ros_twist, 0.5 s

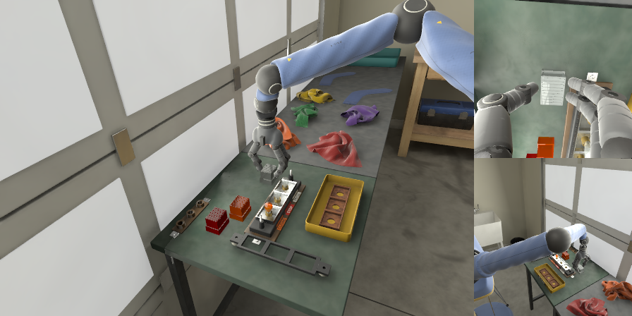R 852 -290 853, -1 -1 -100, -100 -10 1, 53, tips 0 -39 177, 15 37 178, -15 36 178. Base. Camera 373 521 1465, 52 -68 -51, -82 -57 -9

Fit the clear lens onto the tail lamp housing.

twist: {linear: {x: 0.000, y: -0.001, z: -0.011}, angular: {x: 0.00, y: 0.00, z: 0.00}}
gripper: {position: 0.025}
thumb: {thumb_x: 0.000, thumb_y: 0.015, thumb_z: 0.000}
index: {index_x: 0.000, index_y: -0.014, index_z: 0.000}
middle: {middle_x: 0.000, middle_y: -0.016, middle_z: 0.000}
cmd_vel: {linear: {x: 0.000, y: 0.000}, angular: {z: 0.000}}
